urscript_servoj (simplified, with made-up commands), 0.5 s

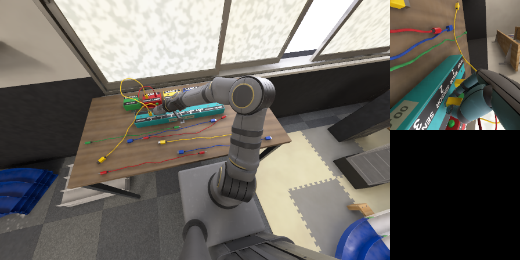R joints 26 34 52 113 49 8 -137, 507 231 58, 56 3 -83, -1 100 3, 2, tips 7 30 103, 13 52 106, 6 38 53. Torso joints 468. Base. Camera 6 144 625, 52 -11 -85, -21 -98 0
servoj([0.4582, 0.5946, 0.9103, 1.9688, 0.8516, 0.1378, -2.3883])
rq_move(247)
set_thumb([0.007, 0.030, 0.103])
set_index([0.013, 0.052, 0.106])
set_middle([0.006, 0.038, 0.053])
set_torso([0.468])
set_base([0.000, 0.000, 0.0000])

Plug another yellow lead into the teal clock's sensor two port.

servoj([0.3364, 0.4999, 0.7715, 1.9327, 0.8248, 0.2326, -2.2570])
rq_move(219)
set_thumb([0.009, 0.023, 0.104])
set_index([0.013, 0.058, 0.105])
set_middle([0.005, 0.038, 0.053])
set_base([0.000, 0.000, 0.0001])
